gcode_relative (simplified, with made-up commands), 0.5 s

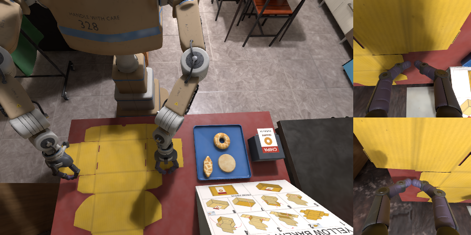R 627 -195 30, 50 1 -87, -1 100 0, 0, tips 0 -9 143, 0 6 142. L 620 214 29, 50 1 -87, -2 100 1, 6, tips 0 12 146, 0 -10 146. Base. Camera 672 218 800, -37 6 -93, 5 100 5

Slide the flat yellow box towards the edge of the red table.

T1 G91 G1 X-0.9 Y-0.4 Z-10.1
T1 M100 (thumb) 0.0 2.1 1.7
T1 M100 (index) 0.0 0.6 3.5
T2 G91 G1 X-0.2 Y-0.2 Z-10.2 A0.0 B0.0 C0.0 S0.0
T2 M100 (thumb) 0.0 -8.8 -1.6
T2 M100 (index) 0.0 9.6 -2.3
